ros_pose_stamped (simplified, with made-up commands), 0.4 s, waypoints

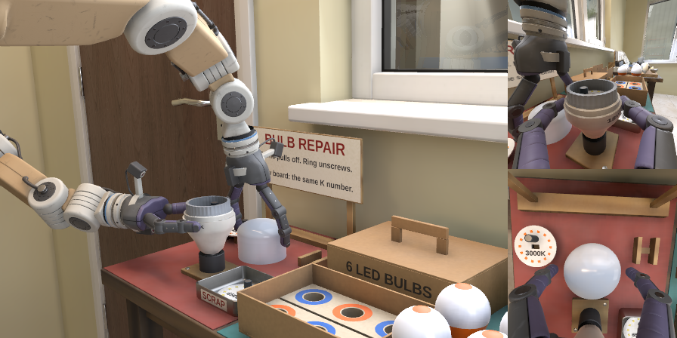R 545 -120 46, 21 2 -98, 10 -99 1, 104, tips 0 -61 146, 0 60 147. L 437 -125 93, 53 -85 0, -85 -53 0, 75, tips 0 47 146, 0 -45 147. Base. Camera -3 -913 361, 55 81 -21, 82 -57 -4
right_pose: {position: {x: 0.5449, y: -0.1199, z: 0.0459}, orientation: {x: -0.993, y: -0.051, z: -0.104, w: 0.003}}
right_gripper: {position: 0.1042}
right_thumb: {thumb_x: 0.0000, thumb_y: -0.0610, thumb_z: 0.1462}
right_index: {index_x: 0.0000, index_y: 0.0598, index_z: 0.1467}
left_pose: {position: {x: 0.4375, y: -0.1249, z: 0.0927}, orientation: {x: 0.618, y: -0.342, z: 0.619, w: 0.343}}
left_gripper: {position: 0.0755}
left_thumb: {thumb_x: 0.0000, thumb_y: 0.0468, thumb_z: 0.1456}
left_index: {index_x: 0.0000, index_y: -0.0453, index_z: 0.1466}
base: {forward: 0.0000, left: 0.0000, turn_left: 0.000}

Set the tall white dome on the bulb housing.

right_pose: {position: {x: 0.5465, y: -0.1194, z: 0.0326}, orientation: {x: -0.993, y: -0.050, z: -0.107, w: 0.003}}
right_gripper: {position: 0.0943}
right_thumb: {thumb_x: 0.0000, thumb_y: -0.0536, thumb_z: 0.1469}
right_index: {index_x: 0.0000, index_y: 0.0487, index_z: 0.1472}
left_pose: {position: {x: 0.4376, y: -0.1254, z: 0.0927}, orientation: {x: 0.617, y: -0.342, z: 0.620, w: 0.342}}
left_gripper: {position: 0.0611}
left_thumb: {thumb_x: 0.0000, thumb_y: -0.0041, thumb_z: 0.1281}
left_index: {index_x: 0.0000, index_y: 0.0248, index_z: 0.1082}
base: {forward: 0.0000, left: 0.0004, turn_left: 0.000}
